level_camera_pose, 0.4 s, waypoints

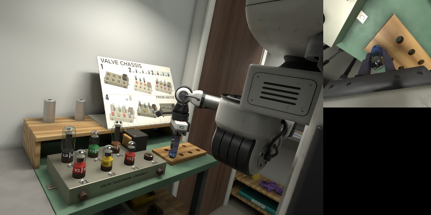R 105 322 795, 0 100 0, -12 0 99, 29. Base. Camera 385, 3 20 98, 99 -16 0
R526580449500600500488500599029 B500500500

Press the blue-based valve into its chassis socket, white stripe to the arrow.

R524563446499600500489500599000
